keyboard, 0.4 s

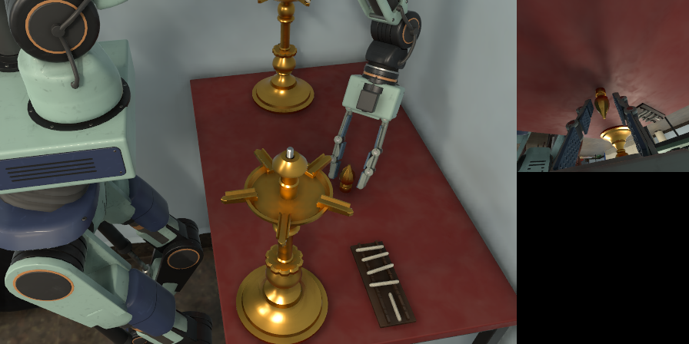R 175 702 692, -24 86 -45, 88 0 -48, 46. Base. Camera 1466, 0 71 70, 100 0 0

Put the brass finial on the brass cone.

> a2 r1 s2 i13 l7
